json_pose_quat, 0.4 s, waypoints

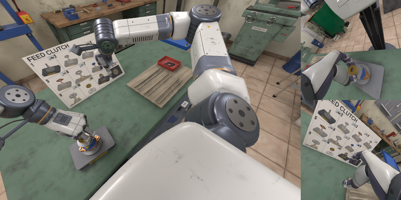R 578 -268 193, 0 0 -100, 98 -19 0, 69, tips 15 5 125, 24 89 126, 6 89 125, -10 40 66, -22 39 60. L 399 -7 115, 0 1 -100, 81 59 0, 31, tips 16 -23 124, 24 -68 126, 7 -69 125, -10 -43 56, -22 -42 51. Base. Camera 100 -57 548, 41 -47 -78, -75 -66 0
{"right": {"position": [0.578, -0.268, 0.193], "rotation": [0.001, 0.770, 0.638, 0.002], "gripper": 0.069, "thumb": [0.015, 0.005, 0.125], "index": [0.024, 0.089, 0.126], "middle": [0.006, 0.089, 0.125], "ring": [-0.010, 0.040, 0.066], "little": [-0.022, 0.039, 0.060]}, "left": {"position": [0.399, -0.007, 0.115], "rotation": [0.001, -0.453, -0.892, -0.003], "gripper": 0.031, "thumb": [0.016, -0.023, 0.124], "index": [0.024, -0.068, 0.126], "middle": [0.007, -0.069, 0.125], "ring": [-0.010, -0.043, 0.056], "little": [-0.022, -0.042, 0.051]}, "base": [0.000, 0.000, 0.000]}

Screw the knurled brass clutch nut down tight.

{"right": {"rotation": [0.000, 0.767, 0.642, 0.002], "thumb": [0.015, 0.004, 0.124], "middle": [0.006, 0.090, 0.125], "little": [-0.021, 0.039, 0.059]}, "left": {"rotation": [0.000, -0.050, -0.999, -0.004], "gripper": 0.043, "thumb": [0.015, -0.018, 0.124], "index": [0.024, -0.076, 0.126], "middle": [0.007, -0.075, 0.125], "ring": [-0.010, -0.042, 0.060], "little": [-0.022, -0.041, 0.054]}, "base": [0.000, 0.000, -0.001]}
